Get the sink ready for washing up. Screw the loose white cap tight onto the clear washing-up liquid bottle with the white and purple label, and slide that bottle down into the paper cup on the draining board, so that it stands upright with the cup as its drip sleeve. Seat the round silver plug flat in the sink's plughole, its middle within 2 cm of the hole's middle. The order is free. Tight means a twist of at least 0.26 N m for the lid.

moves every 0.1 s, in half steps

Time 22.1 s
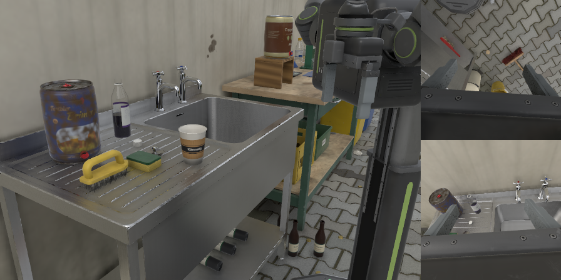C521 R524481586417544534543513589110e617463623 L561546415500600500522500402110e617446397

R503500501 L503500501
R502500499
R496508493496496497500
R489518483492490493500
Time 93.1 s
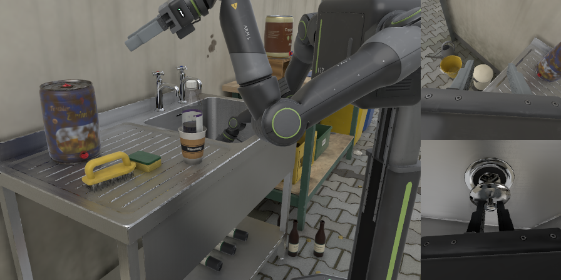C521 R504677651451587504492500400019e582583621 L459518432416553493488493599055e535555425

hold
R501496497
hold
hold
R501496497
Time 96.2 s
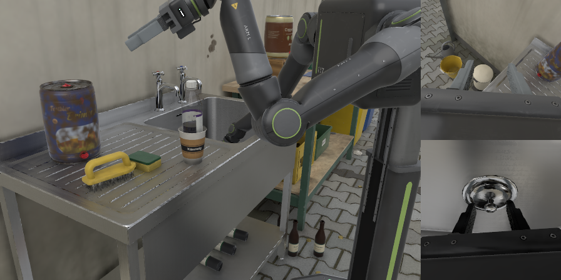C521 R504685650450587504492500400050e572586615 L459518432416553493488493599055e535555425

R506474499
R508458498
R509442495
R508426494
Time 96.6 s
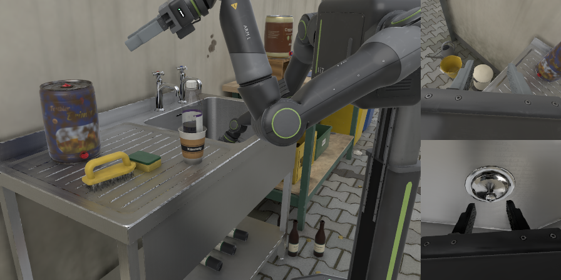C521 R505677650451587504492501400050e583583621 L459518432416553493488493599055e535555425

R507414492
R506406490
R504402491
R503400489
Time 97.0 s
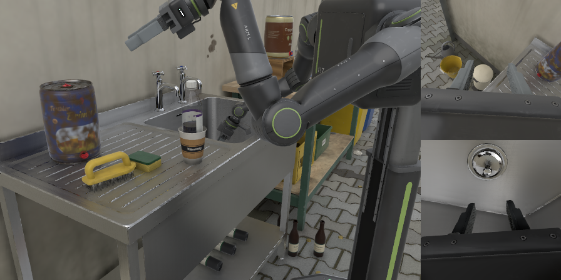C521 R506658649451587505492501400050e594571632 L459518432416553493488493599055e535555425

R503406489
R503416489
R503434492
R504454494
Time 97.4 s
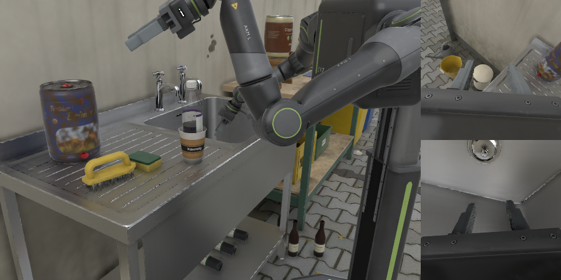C521 R507640647451587505492501400050e598555641 L459518432416553493488493599055e535555425

R503474496
hold
R501496497
hold
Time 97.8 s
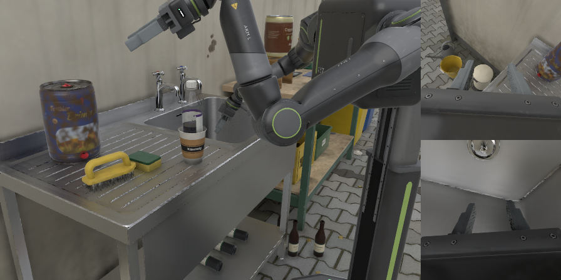C521 R507637647451587504492500400050e598552643 L459518432416553493488493599055e535555425

hold
hold
hold
hold
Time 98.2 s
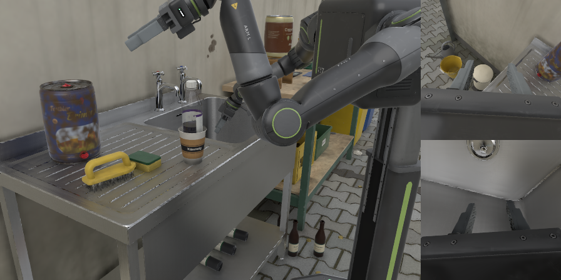C521 R507637647451587504492500400050e598552643 L459518432416553493488493599055e535555425

hold
hold
hold
hold
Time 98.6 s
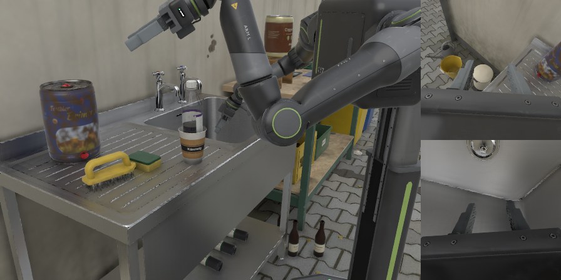C521 R507637647451587504492500400050e598552643 L459518432416553493488493599055e535555425

done
